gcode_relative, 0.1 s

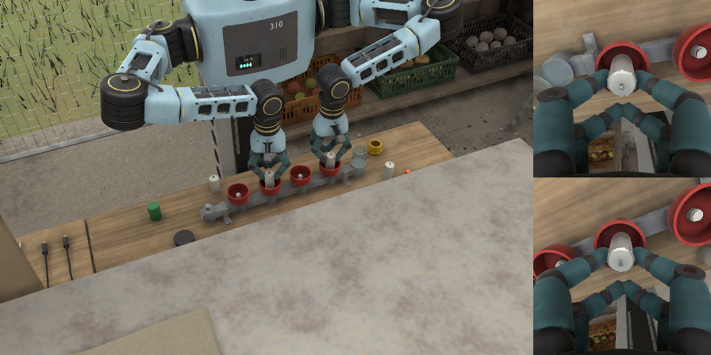R 328 -72 894, 0 0 -100, -35 -94 0, 16, tips 19 -17 130, 19 15 131, -19 6 127, -19 -3 126. L 325 96 888, 0 0 -100, -18 -98 0, 16, tips 19 16 130, 19 -17 131, -19 -4 126, -19 6 127. Base. Camera 1195 -385 1783, -67 24 -70, 36 93 -3

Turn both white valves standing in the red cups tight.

T1 G91 G1 X3.6 Y3.0 Z-0.1 A0.0 B0.0 C-12.6 S1.4
T2 G91 G1 X2.7 Y2.5 Z-0.1 A-0.1 B0.0 C-12.6 S1.4
T2 M100 (thumb) -0.1 1.0 0.0
T2 M100 (index) 0.0 -1.0 0.0
